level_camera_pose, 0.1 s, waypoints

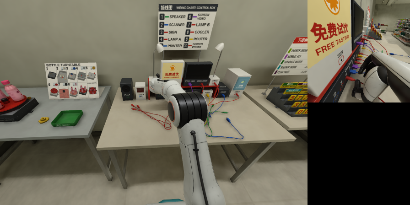R 163 564 820, 4 85 53, 100 -7 3, 11, tips 25 44 154, 25 90 157, 9 62 105, -14 57 94, -31 56 85. Base. Head -3 37. Camera 622, 0 60 80, 100 0 0
R541641455504585553600493503011t500500500i500500500m500500500r500500500l500500500 B500500500 E500500

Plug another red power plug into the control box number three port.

R539637449497586552600500506010i500499500l501500499 E500502
